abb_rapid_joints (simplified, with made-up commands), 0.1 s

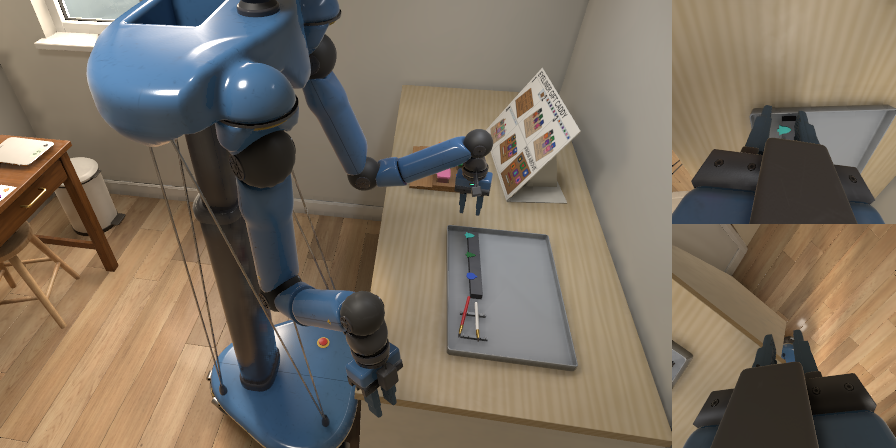R joints 40 -6 136 0 -114 0, 331 -427 960, 22 -18 -96, -64 -77 0, 28. L joints 3 15 103 0 -114 77, 525 238 918, 8 1 -100, 98 -18 7, 35. Torso joints 697. Base. Camera 335 -897 1840, -14 73 -67, 99 17 -1
T_ROB_R: MoveAbsJ [40.0,-5.9,136.4,-0.1,-113.9,0.0], v10, fine, tool0;
T_ROB_R: g_MoveTo 27.7;
T_ROB_L: MoveAbsJ [2.8,15.4,103.2,-0.2,-114.1,77.0], v10, fine, tool0;
T_ROB_L: g_MoveTo 35.0;
Set_torso [697.2];
Set_base [0.0,0.0,0.0];

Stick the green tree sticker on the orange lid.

T_ROB_L: MoveAbsJ [-4.4,16.2,101.9,0.1,-114.1,89.3], v400, fine, tool0;
